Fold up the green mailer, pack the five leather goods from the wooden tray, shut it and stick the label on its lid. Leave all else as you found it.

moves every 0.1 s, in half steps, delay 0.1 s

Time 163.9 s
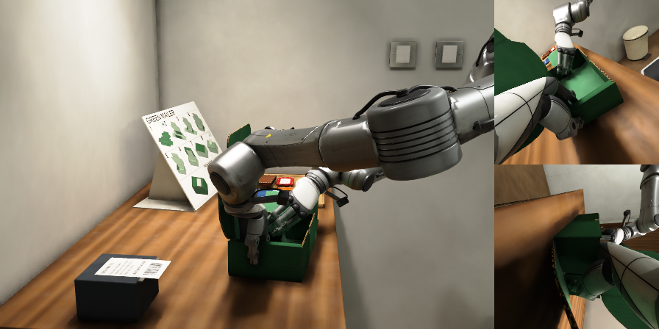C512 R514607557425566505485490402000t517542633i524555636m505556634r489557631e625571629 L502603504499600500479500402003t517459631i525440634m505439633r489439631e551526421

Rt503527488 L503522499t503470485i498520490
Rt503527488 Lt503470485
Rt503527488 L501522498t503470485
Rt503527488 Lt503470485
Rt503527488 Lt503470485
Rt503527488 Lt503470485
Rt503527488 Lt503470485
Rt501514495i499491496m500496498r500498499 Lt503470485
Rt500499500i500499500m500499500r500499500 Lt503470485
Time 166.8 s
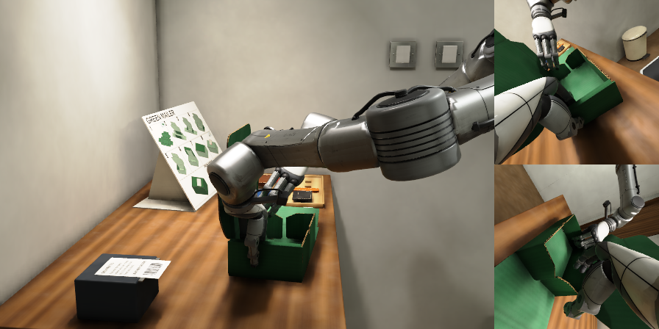C512 R513590557449586502476487404068t511506633i525591635m506591635r489591631e611557636 L502603504499600500478500402003t517459631i522440634m505439633r489439631e551526421

R531464442473542475500 L503522499t503470485
R536484433472548484500 Lt503470485
R537492431474550489500 Lt503470485
R537494431474552489500 Lt503470485
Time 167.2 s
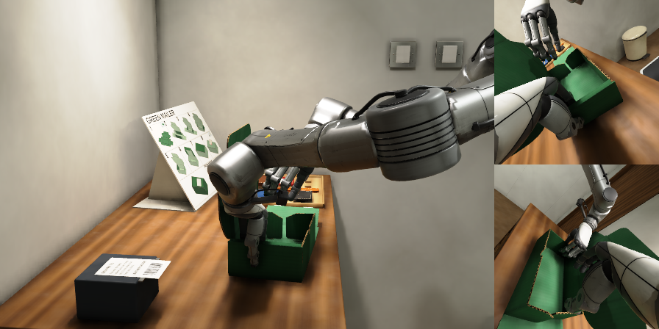C512 R521583544465593496445476420064t512510634i525591635m506591635r489592631e610564628 L502603504499600500479500402003t517459631i522440634m505439632r489439631e551526421

R538494430474554489500 Lt503470485
R537496427475554490500 Lt503470485
R529500422479552492500 Lt503470485
R515506410484554495500e513546357 Lt503470485
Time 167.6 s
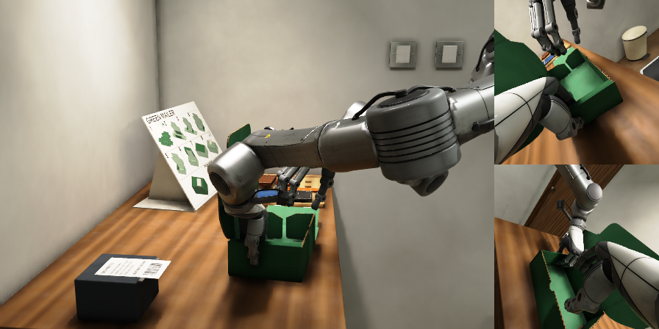C512 R530582529470595491417469454064t512510634i525591635m506591635r489592631e617583604 L502603504499600500479500402003t517459631i522440634m505439633r489439631e551526421

R502514397491554499500e481516381 Lt503470485
R491518391496550502500e451490405 Lt503470485
R487528410500540504500e443478439 Lt503470485
R491542444500524504500e458482476 Lt503470485
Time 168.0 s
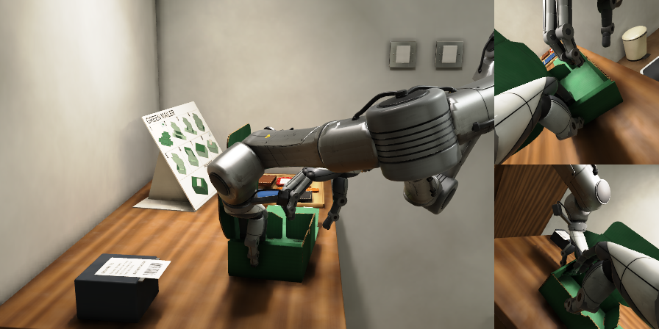C512 R530585508467594496406467490064t512510634i525591635m506591635r489592631e614588578 L502603504499600500478500402003t517459631i522440634m505439633r489439631e551526421

R493540475501512503500e482492494 Lt503470485
Lt503470485
R500504500 Lt503470485
Lt503470485
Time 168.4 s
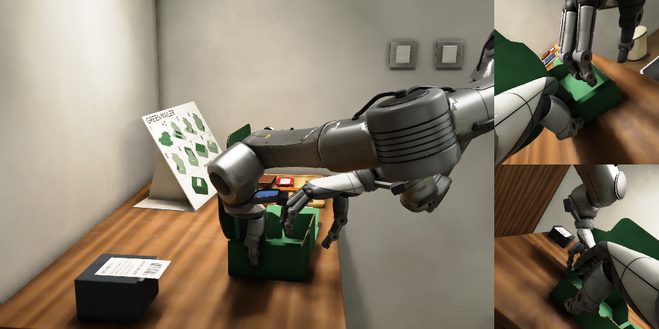C512 R528591502465594500406465498064t512510634i525591635m506591635r489592631e609586574 L502603504499600500478500402003t517459631i522440634m505439633r489439631e551526421

Lt503470485
Lt503470485
Lt503470485
R499500506 Lt503470485
Lt503470485
Lt503470485
Lt503470485
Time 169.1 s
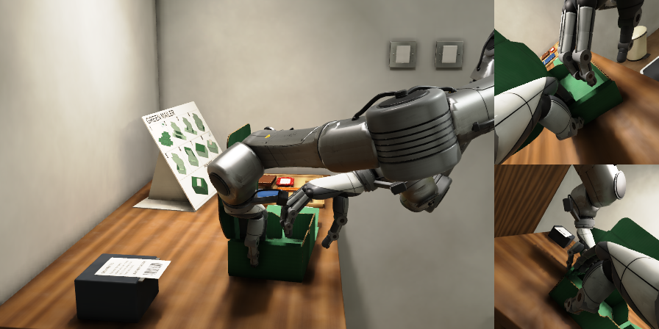C512 R528591503465594499406465498064t512510634i525591635m506591635r489592631e609586575 L502603504499600500478500402003t517459631i522440634m505439633r489439631e551526421

Lt503470485
R499502502 Lt503470485
R497510501 Lt503470485
R496518500 Lt503470485
R496518500500502500500 Lt503470485
R497516501 Lt503470485
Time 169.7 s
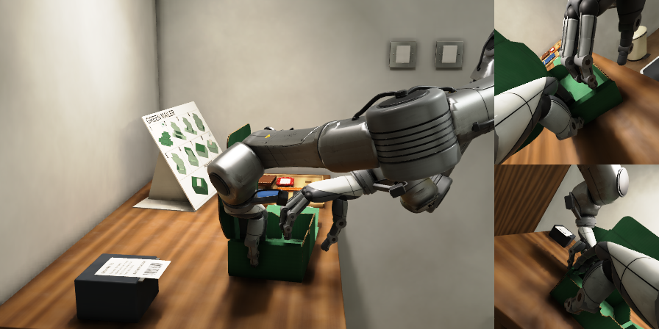C512 R528593503465594499406465498064t512510634i525591635m506591635r489592631e610586575 L502603504499600500478500402003t517459631i522440634m505439633r489439631e551526421

R499516502 Lt503470485
R501516503 Lt503470485
R498518503 Lt503470485
Lt503470485
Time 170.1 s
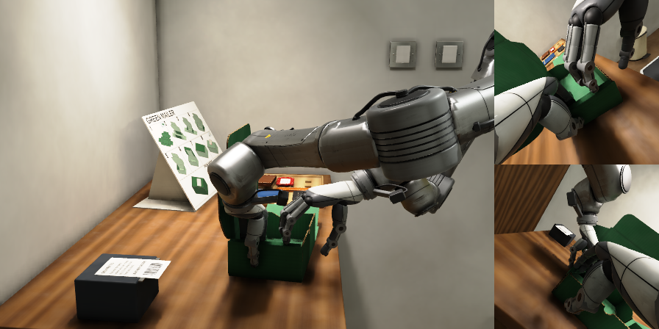C512 R528595502464593499407464499065t512510634i524593635m506591635r489592631e611586575 L502603504499600500479500402003t517459631i522440634m505439633r489439631e551526421

R496516502500500496500i501497501 Lt503470485
Ri501496501 Lt503470485
Lt503470485
Lt503470485
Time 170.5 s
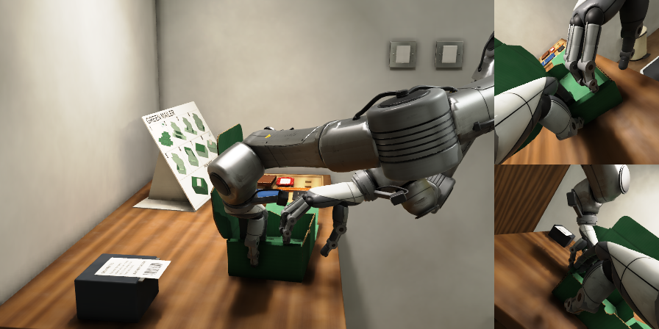C512 R528595503463593499407463499065t512510634i525593635m506591635r489592631e612587575 L502603504499600500479500402003t517459631i522440634m505439633r489439631e551527421

R496514502i501495501 Lt503472487i500518492m501506498
R496510502 L503516499t501480492i501514494m501504499r500504499
R496506502 L503512499t500487496i500509497m500502500r500503499
R498504503i500495501 L503510499t500491497i499507497m500501500
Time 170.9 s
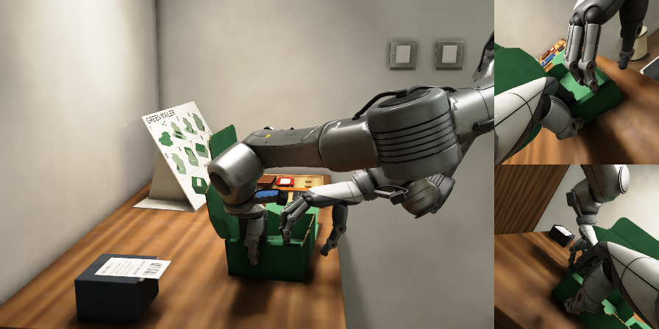C512 R528594503463593499407463499064t512510634i525592636m506591635r489592631e611587575 L502603504499600500479500402004t517459631i525440634m507439633r489438631e551527421

R499504502 L503508499t500493498i499505498m500500501r499502499
R499508502 Lt499495499i500504498
R501514503 Lt499496500i500503499r500501500
R501518503i500498500 Lt499497499m500500499
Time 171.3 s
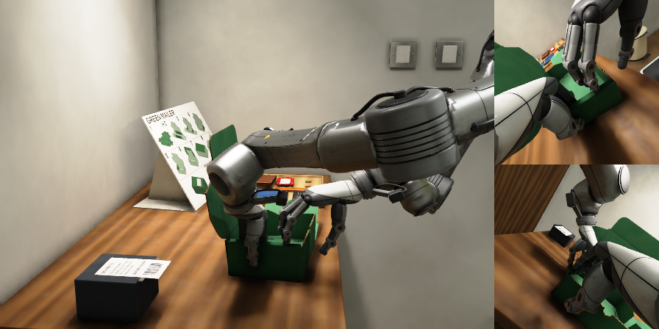C512 R527594503464593499407464499063t512510634i525590636m506591635r489592631e611587575 L502604504500600500479500402006t517461632i524440634m506438634r488438631e551526421

R501520503 L503506499t500495499i499504500m500502500
L503508499t500495499m500502500
R499518502i499496500 Lt500495499
Lt500495499
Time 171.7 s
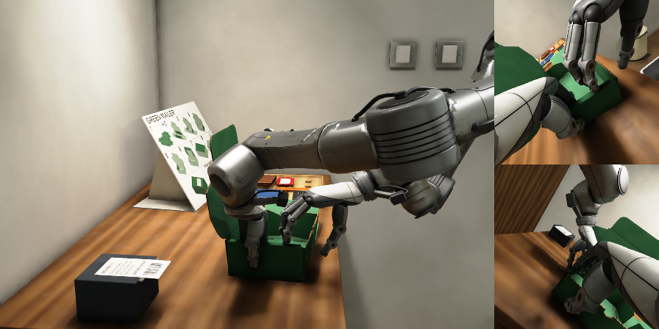C512 R528595503463593499407463499064t512510634i525592636m506591635r489592631e612587575 L502604504500600500479500402006t517461633i524440635m507439634r489438631e551527421

Lt500495499r500501500
Ri500495500 Lt500495499
Lt500495499
Lt500496499i500503499
Ri500494500 L501502498t500499500i500501500m500501500r500501500
Lt500501500i500499500m500499500r500499500
L501500498
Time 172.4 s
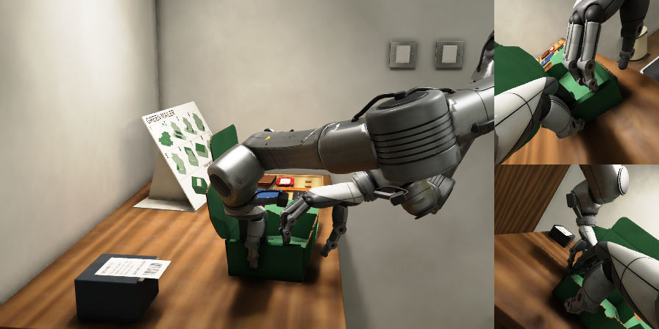C512 R528595503463593499407463499065t512510634i525592635m506591635r489592631e612587575 L502604504500600500479500402006t517462633i524439635m507438635r489438632e551527421

R498514503i500493500 Lt500501500i500499500m500499500r500499500
R499506502 L500496500t500501500i500499500m500499500r500499500
R499496502i500493501e487492499 Lt499503500i500497500m500497500r500497500
R501482503 Lt499508500i500491499m500491500r500490500
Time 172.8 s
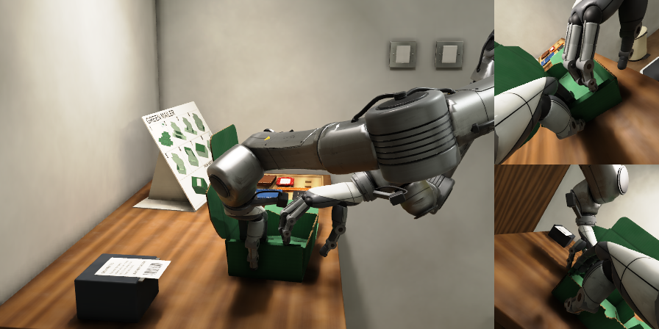C512 R527595503463593499407463499064t512510634i525591635m506591635r489592631e612587575 L502604504500600500479500402010t516463633i524437636m507437635r489436632e552527421

R503470502 Lt498512501i500486499m500487500r500489499
R504476500i500501500 L506496501t498511501i500487500r500489499
Ri500505500 Li500491500m500493500
Ri500505500 Li500498500
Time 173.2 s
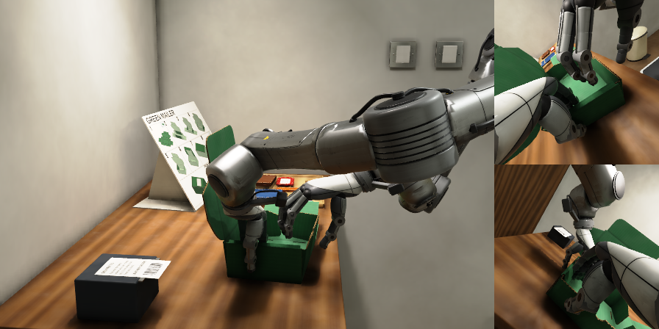C512 R527591503465594499406465499061t512510634i525586636m506591635r489592631e609586574 L502604504500600500479500402034t515474634i524423635m507424635r489424631e552526420

Lt500500501i500501500
Lt500499500
Lt500499500m500500501
R503496502 Lm500501501
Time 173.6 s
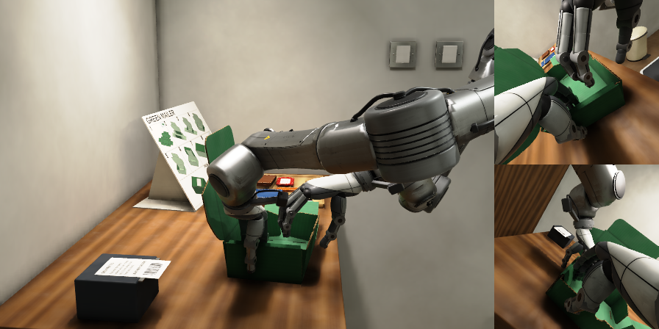C512 R527591503466594499406466499064t512511634i525590636m506591635r489592631e609585574 L502604504500600500479500402039t514476634i524421635m507421635r489421631e552526420

Li501502501
L503498502m500502500
hold
hold
Li500501499
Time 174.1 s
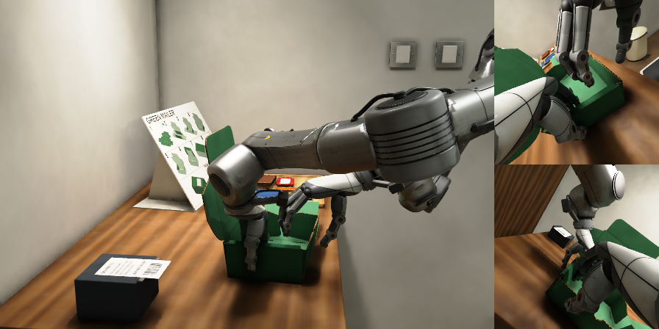C512 R527590503465594499406465499064t512511634i525590636m506591635r489592631e609585574 L502604504500600500479500402037t514476634i525423636m507422636r489421631e552526420

R500502496
R494506490 Li499500499
R493510489
R497514494
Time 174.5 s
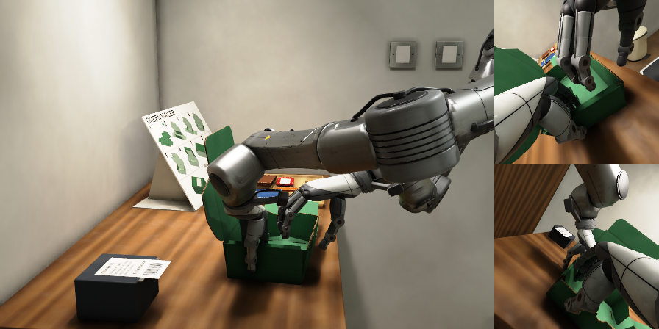C512 R526591501465594500406465499064t512511634i525590636m506591635r489592631e609585573 L502604504500600500479500402037t514476634i525423635m507422636r489421631e552526420

R503514499
R503512502
R503508502
hold
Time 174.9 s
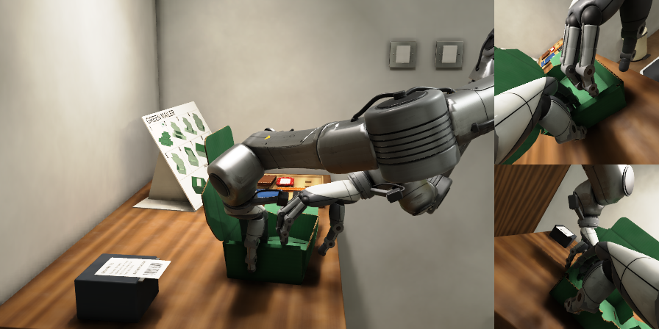C512 R526594501465594499406465499064t512511634i525591636m506591635r489592631e610586573 L502604504500600500479500402037t514476634i524423635m507422636r489421631e552526420

Lm500500499
hold
hold
L499504497t501496500i500499500m500504500r500503500
Ri501499500 L497508494t501493500m500507501r500506500
